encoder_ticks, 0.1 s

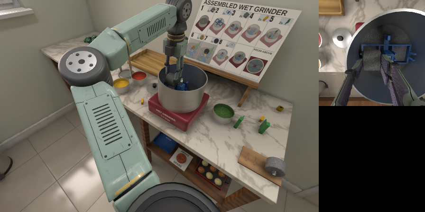R joints -52 110 83 80 71 100 -7, 781 91 991, 0 0 -100, -41 -91 0, 45. Torso joints 618. Base. Camera 234 19 1347, 67 17 -73, 24 -97 0
1458,3299,2993,2957,2858,3186,1973,45,618,0,0,2048

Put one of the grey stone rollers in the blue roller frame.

1455,3287,3002,2965,2868,3173,1972,35,618,0,0,2048
